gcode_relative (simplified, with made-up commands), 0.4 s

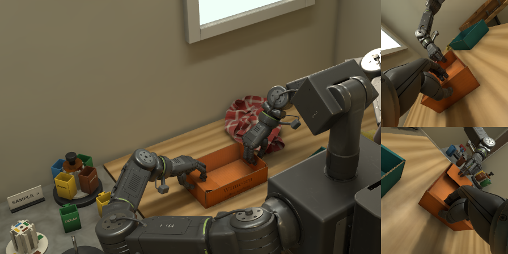R 504 -141 43, 0 0 -100, 4 100 0, 0, tips 13 34 103, 17 47 104, 6 48 104, -8 37 47, -18 35 42. L 516 64 57, -2 -40 -92, 4 92 -40, 25, tips 14 -23 103, 19 -60 105, 5 -61 104, -8 -34 53, -18 -33 48. Base. Camera -640 782 1186, 70 -43 -57, -55 -83 -5

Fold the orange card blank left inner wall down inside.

T1 G91 G1 X0.0 Y0.0 Z0.0 A0.0 B0.0 C0.0 S0.0
T2 G91 G1 X0.4 Y-0.1 Z-8.3 A12.5 B-0.4 C-0.1 S16.5
T2 M100 (thumb) 0.1 -2.5 -0.2
T2 M100 (index) 0.0 1.7 -0.2
T2 M100 (middle) 0.0 1.6 0.2
